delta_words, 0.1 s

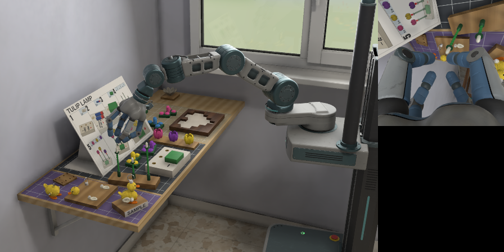R -277 772 1573, -53 84 -11, 21 0 -98, 36, tips 0 -28 157, 27 0 157, 0 28 158, -27 0 158. Base. Camera 967, -1 42 91, 100 2 0

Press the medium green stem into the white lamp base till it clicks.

R left 1 down 18 near 1 close 1t500500500i500500500m500500500r500500500 B500500500
